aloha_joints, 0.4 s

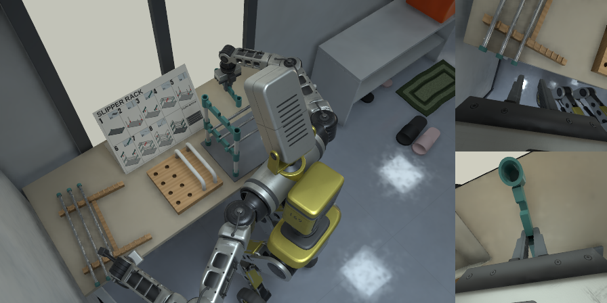R joints 83 37 -98 50 93 -77 32, 576 -342 66, 0 0 -100, -32 -95 0, 12. L joints 88 113 -101 108 101 -60 -15, 297 507 111, 32 -18 -93, -12 -98 15, 30. Torso joints 336. Base. Camera -257 640 1573, 34 -41 -85, -76 -65 0
[1.535, 1.971, -1.768, 1.889, 1.755, -1.043, -0.266, 0.27, 1.447, 0.650, -1.703, 0.877, 1.627, -1.345, 0.556, 0.11, 0.336, 0.000, 0.000, 0.000]

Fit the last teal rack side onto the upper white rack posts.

[1.535, 1.973, -1.766, 1.890, 1.755, -1.045, -0.265, 0.27, 1.588, 0.725, -1.673, 1.239, 1.614, -1.487, 0.792, 0.00, 0.336, 0.000, 0.000, 0.000]
